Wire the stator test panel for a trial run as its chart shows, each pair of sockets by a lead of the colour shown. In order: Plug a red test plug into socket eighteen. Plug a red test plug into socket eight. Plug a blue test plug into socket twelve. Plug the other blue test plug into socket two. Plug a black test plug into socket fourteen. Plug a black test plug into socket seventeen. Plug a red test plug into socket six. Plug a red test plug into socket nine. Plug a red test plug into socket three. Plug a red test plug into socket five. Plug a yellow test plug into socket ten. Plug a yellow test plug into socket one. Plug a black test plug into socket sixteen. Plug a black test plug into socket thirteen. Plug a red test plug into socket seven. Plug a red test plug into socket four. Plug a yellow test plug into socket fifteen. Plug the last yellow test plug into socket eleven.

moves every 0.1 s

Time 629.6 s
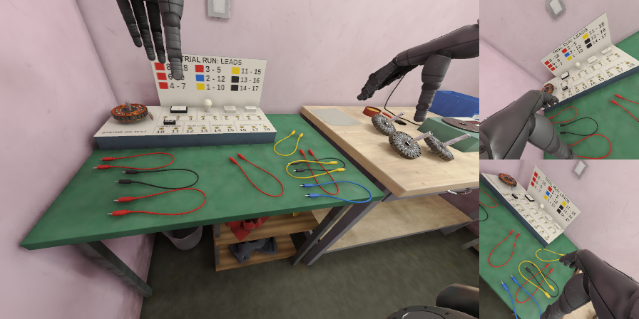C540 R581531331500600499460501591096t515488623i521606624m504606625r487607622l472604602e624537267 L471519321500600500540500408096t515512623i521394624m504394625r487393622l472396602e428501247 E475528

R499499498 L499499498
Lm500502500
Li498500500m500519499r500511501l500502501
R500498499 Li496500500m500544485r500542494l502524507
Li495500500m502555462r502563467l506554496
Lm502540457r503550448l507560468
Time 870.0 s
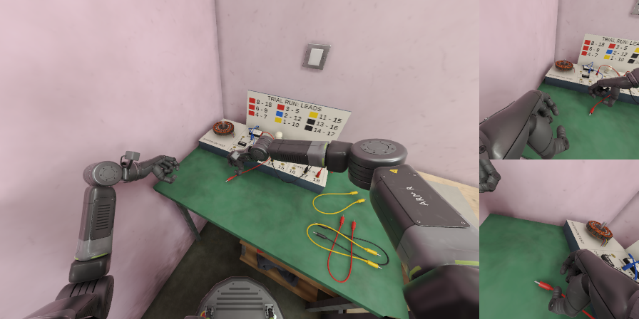C546 R490646365473595485448499586015t517525606i518567607m506544573r490540565l479539559e574572308 L439623343567574502503500400011t517472606i518434608m506457574r490460566l479461560e407630252 E500545

R496529492488507519500t501500501m500500502
R499521496491506516500
R501511498495503510500t500504500
R501505498498501504500t500504498i501494498m500500499r500500498l500500499
Rt500502500i500499500m500501500r500500499
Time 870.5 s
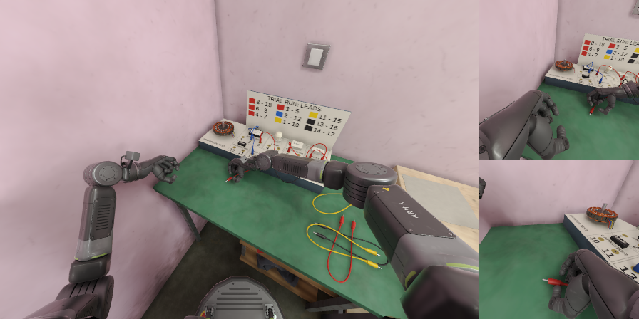C546 R488653363455586477454500589010t517529605i518563607m506543574r490540566l479539559e576586303 L439623343567574502503500400011t517472606i518434608m506457574r490460566l479461560e407630252 E500545

R500500499t500503499i500497499m500500499
Rt500499501i500503501m500500501r500500501
Rl500500501
hold
R500502500500497500500
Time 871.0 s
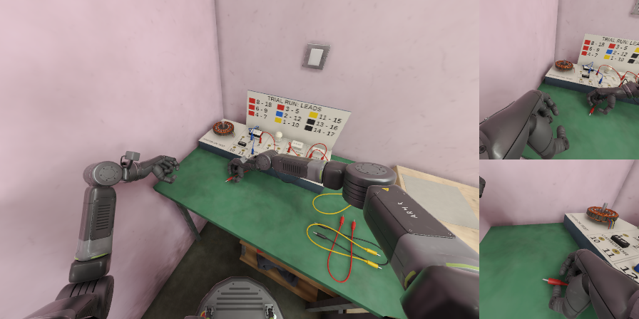C546 R488654363456587477454500589012t517528606i518566608m506543574r490540566l478539560e576586303 L439623343567574502503500400011t517472606i518434608m506457574r490460566l479461560e407630252 E500545

R497509501500490500500
R496512501500488500500
R498511499
R500507499t500505500i500495500
hold
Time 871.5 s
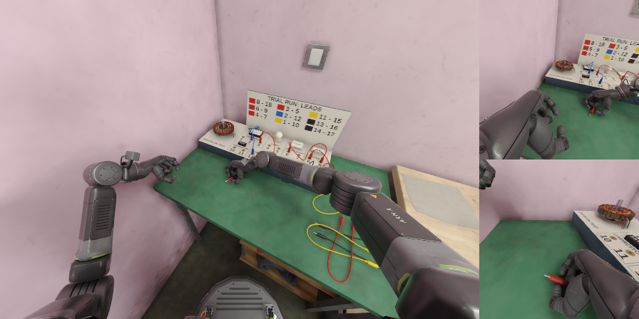C546 R487659363459586472444500583008t518530606i518564608m506543574r490540566l478539560e570593302 L439623343567574502503500400011t517472606i518434608m506457574r490460566l479461560e407630252 E500545

R501501499i500495500
Ri501495500
R501501500t500501500i501495500
R501502500t500502500i501495500
R501502499i500495500
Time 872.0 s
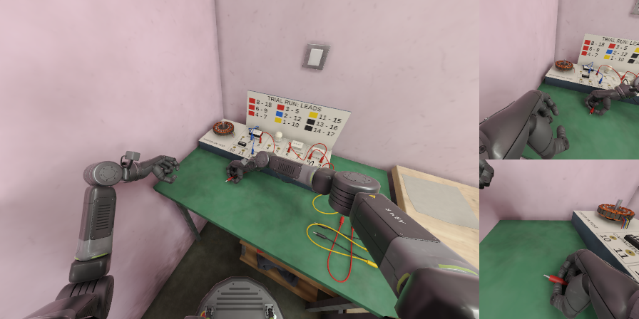C546 R487659364458586472444500583002t518533606i519557608m506543574r490540566l478539560e569593302 L439623344567574502503500400011t517472606i518434608m506457574r490460566l479461560e407630252 E500545

Rt499501499i500498499
Rt500506497i501495497m500500497r500500498l501500498
Rt501510496i502491495r500500497
Rm500500497r500500497l501500497
Rt500509496m500500497r500500497
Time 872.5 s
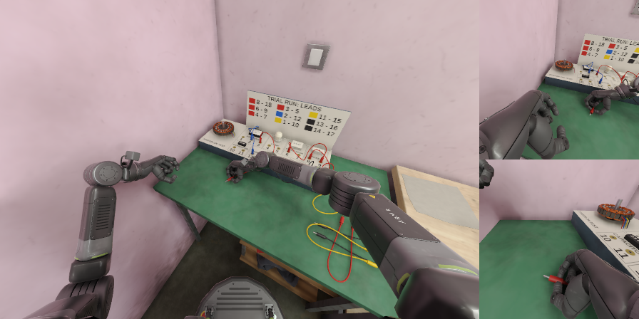C546 R487659364458586472444500583000t519534606i520556608m506543571r490540563l479540557e569593302 L439623344567574502503500400011t517472606i518434608m506457574r490460566l479461560e407630252 E500545

R501498498m500500497r500500497l501500498
R501493498t500509496m500500497r500500497l500500498
R501486499t500508497i500492496m500500497r500500497l500500498
R502479501501500500500t500505498i500495497m500500497r500500497l500500498
R504471502504501495500t500504498i500495498m500500497r500501497l500501498e511471509
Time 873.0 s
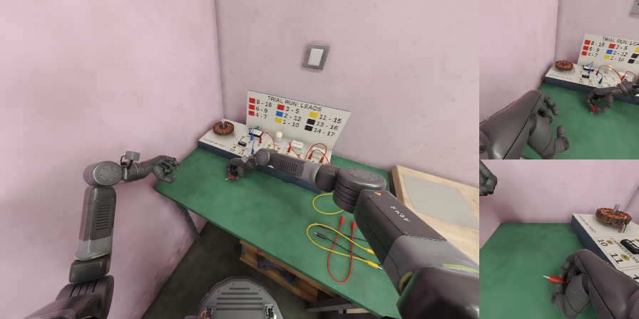C546 R487654364459587473444500583000t517535606i519556608m506544566r490540559l479540554e572590303 L439623343567574502503500400011t517472606i518434608m506457574r490460566l479461560e407630252 E500545

R507464504507502490500m500500497l500501498e512454513
R513457508511504483500m500501498l500501498e509440515
R520454512513504478500t501506498i501494497r499501499e504436512
R527456518515505475500t501507497i501493496m500501499l500501499
R533461522515506474500t501508496i502492495r500501499
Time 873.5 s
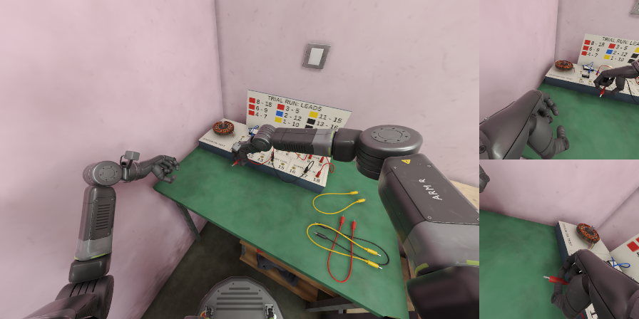C546 R497634371490599494450500586001t517535606i519556608m506545563r490541557l478541552e575563308 L439622343567574502503500400011t517472606i518434608m506457574r490460566l479461560e407630252 E500545

R537469525515506474500t501509496r500501499
R540475528514506474500t501510495i502491495r500502499
R542481529514505474500t501509496i501492495e487477502
R543485529513505473500t501507496i500492496
R545489528513505473500t501508496i501492495
